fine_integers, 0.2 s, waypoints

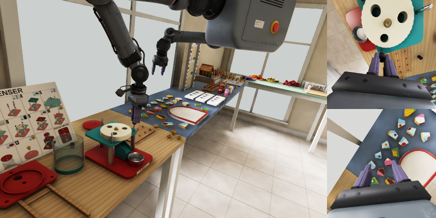R 626 27 280, 36 -10 -93, -25 -97 0, 57. L 149 385 174, 1 0 -100, 100 0 1, 17. Base. Camera -614 739 550, 79 -51 -35, -50 -86 12
62638,2702,28042,30099,-3885,5885,5700,14925,38491,17440,22171,22216,89,1666,0,0,0

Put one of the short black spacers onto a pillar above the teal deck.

62637,2703,28042,30100,-3884,5884,5700,15014,38540,16938,22169,22220,103,839,11,23,-2
